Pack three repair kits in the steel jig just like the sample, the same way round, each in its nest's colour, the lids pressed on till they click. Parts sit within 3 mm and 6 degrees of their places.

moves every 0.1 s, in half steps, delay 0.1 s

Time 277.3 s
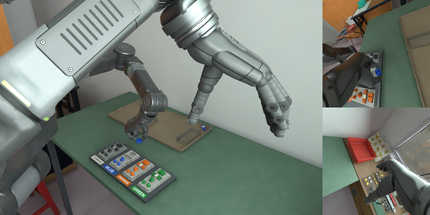C527 R524548333500600500599500487096t515488623i521606624m504606625r487607622l472604602e445537292 L470646468512599512593493465011t515471624i516434625m507455562r490458556l478458551e455572513

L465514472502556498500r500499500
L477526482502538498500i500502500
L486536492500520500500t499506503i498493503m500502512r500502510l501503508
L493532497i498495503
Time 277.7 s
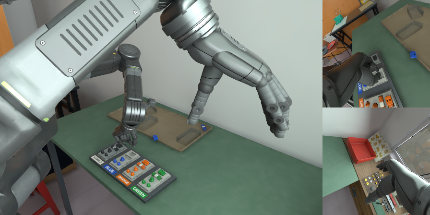C527 R524548333500600500599500487096t515488623i521606624m504606625r487607622l472604602e445537293 L463649462518598508573492432000t516461621i517444622m507455562r490458556l478458551e460573508

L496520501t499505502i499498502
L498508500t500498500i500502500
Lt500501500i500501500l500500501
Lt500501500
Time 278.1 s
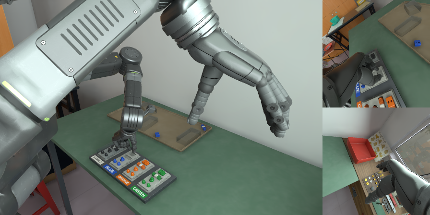C527 R524548333500600500599500487096t515488623i521606624m504606625r487607622l472604602e445537293 L463654462518598507571492430003t515466624i516439625m507457574r490460566l479461559e461576507

hold
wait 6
L498486500t500506500i500494500
L500472502500496500500t500512500i500488500
L506460509500480500500
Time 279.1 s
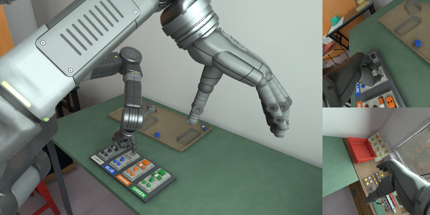C527 R524548333500600500599500487096t515488623i521606624m504606625r487607622l472604602e445537293 L463653462517598507571492430006t515468624i516438625m507457574r490460566l479461560e461575507

L512460520500462502500
L519474529499444504500
L525488536497434505500
L525496538497428505500
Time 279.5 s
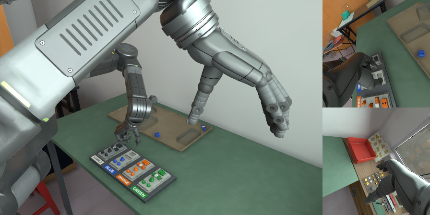C527 R524548333500600500599500487096t515488623i521606624m504606625r487607622l472604602e445537292 L465647466514598510585493449021t515479624i516427625m507457574r490460566l479461560e456572512

L523498539497430505500
L523498539496430503500e460494529
L525498540496428503500e462492527
L525498540494430503500
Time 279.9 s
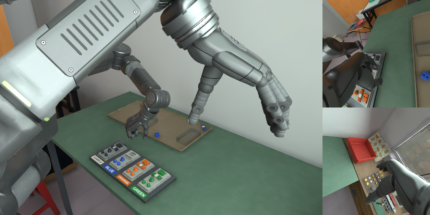C527 R524548333500600500599500487096t515488623i521606624m504606625r487607622l472604602e445537292 L470647474505599512600496496022t515479624i515427625m507457574r490460566l479461560e448572519

L523498539494430501500
L523498539494428499500
L521498539494428499500
L521498539494430499500
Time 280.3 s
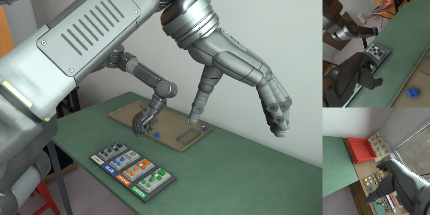C527 R524548333500600500599500487096t515488623i521606624m504606625r487607622l472604602e445537293 L475647482498600509589498545022t515479624i515427625m507457574r490460566l479461560e440572523

L523496541496430499500
L523496541496430499500
L523496539495430497500
L521498539495430497500
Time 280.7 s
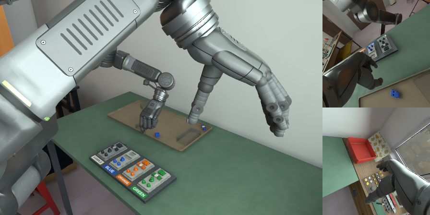C527 R524548333500600500599500487096t515488623i521606624m504606625r487607622l472604602e445537293 L480646490495600503557500582022t515479624i515427625m507457574r490460566l479461560e431572527

L519498539495428495500
L521498539495430495500
L519500537497432494500
L518508531497440494500
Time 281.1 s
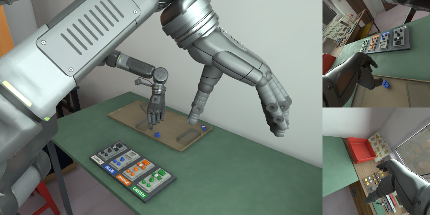C527 R524548333500600500599500487096t515488623i521606624m504606625r487607622l472604602e445537293 L484647498497600498511502599022t515479624i516427625m507457574r490460566l479461560e421571531

L515518526499448494500
L509530517499468496500
L501534508500486498500
L498528500
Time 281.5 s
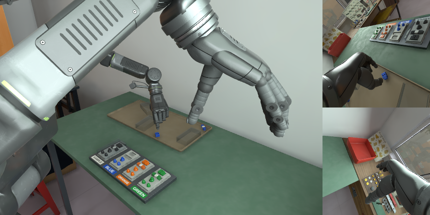C527 R524548333500600500599500487096t515488623i521606624m504606625r487607622l472604602e445537293 L488650504501600496476504597022t515479624i515427625m507457574r490460566l479461560e416571532

L500516498
L499506496
hold
hold
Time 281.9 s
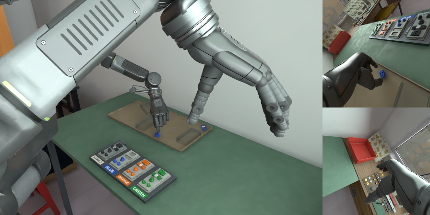C527 R524548333500600500599500487096t515488623i521606624m504606625r487607622l472604602e445537293 L488655504501600496474504597022t515479624i515427625m507457574r490460566l479461560e417571531

hold
hold
L498510498
L498522498
L498528498
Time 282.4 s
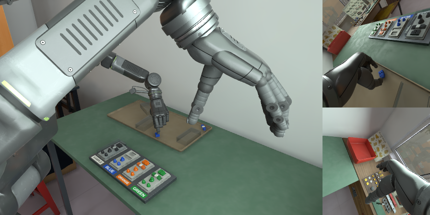C527 R524548333500600500599500487096t515488623i521606624m504606625r487607622l472604602e445537293 L488656504501600496475504597022t515479624i515427625m507457574r490460566l479461560e417571531

L498524498
L498514498
L498504498
hold
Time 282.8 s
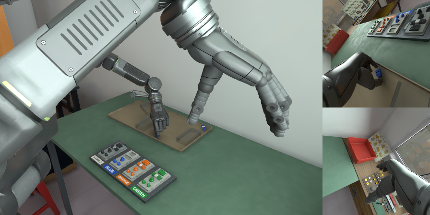C527 R524548333500600500599500487096t515488623i521606624m504606625r487607622l472604602e445537293 L488661504501600496475504597022t515479624i515427625m507457574r490460566l479461560e420572531

hold
Lt500494500i500505500
L498498498500502500500t500489500i500511500
Lt500489500i500511500
Lt500496499i500504499m500500499l500500499
Lt501493498i501506498m500500497r500500497l501499498
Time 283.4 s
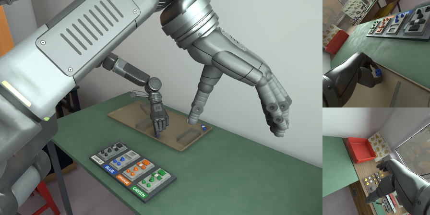C527 R524548333500600500599500487096t515488623i521606624m504606625r487607622l472604602e445537293 L487661504501600496475504597012t515472625i515434626m507457574r490460566l479461560e420572531

Lt501490497i502510497l501500497
L500490498m500500497r500500497l501499497
L500476498t501489497i501511497m500500497r500500497
L497450496500504500500m500500497r500500497l501500498
